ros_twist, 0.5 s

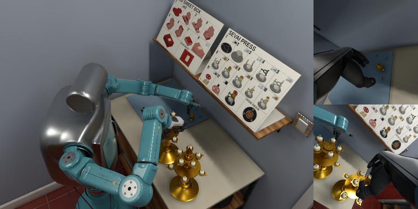R 451 -53 422, 0 0 -100, 85 52 0, 30, tips 15 15 107, 16 78 107, 6 43 74. L 559 361 158, 2 -1 -100, -23 -97 0, 48, tips 15 -15 124, 24 -78 125, 6 -78 125. Base. Camera 415 -789 1347, -4 71 -71, 100 5 -1

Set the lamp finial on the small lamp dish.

right_twist: {linear: {x: 0.000, y: 0.000, z: 0.000}, angular: {x: 0.00, y: 0.00, z: 0.00}}
right_gripper: {position: 0.030}
right_thumb: {thumb_x: 0.000, thumb_y: 0.000, thumb_z: 0.000}
right_index: {index_x: 0.000, index_y: 0.000, index_z: 0.000}
right_middle: {middle_x: 0.000, middle_y: 0.000, middle_z: 0.000}
left_twist: {linear: {x: 0.038, y: 0.065, z: -0.066}, angular: {x: 0.00, y: 0.03, z: 0.70}}
left_gripper: {position: 0.048}
left_thumb: {thumb_x: 0.000, thumb_y: 0.000, thumb_z: 0.000}
left_index: {index_x: 0.000, index_y: 0.000, index_z: 0.000}
left_middle: {middle_x: 0.000, middle_y: 0.000, middle_z: 0.000}
cmd_vel: {linear: {x: 0.000, y: 0.000}, angular: {z: 0.000}}
